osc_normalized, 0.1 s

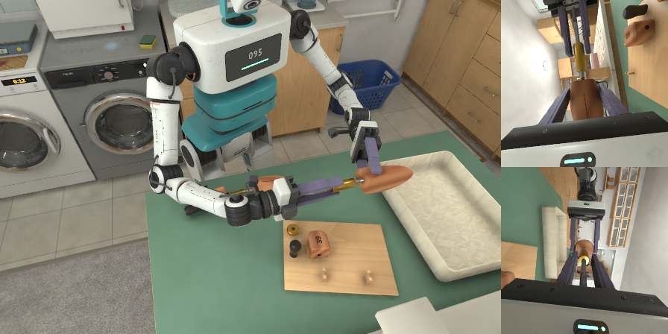R 558 -51 1037, 34 94 1, 8 -3 100, 34. L 599 43 1036, 75 -67 0, 1 0 -100, 70. Base. Camera 851 -545 1687, -54 41 -74, 60 80 0

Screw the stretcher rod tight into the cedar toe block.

[0.000, 0.000, 0.000, 0.000, 0.000, 0.000, 1.00, 0.000, 0.000, 0.000, 0.000, 0.000, 0.000, 0.06, 0.000, 0.000, 0.000]
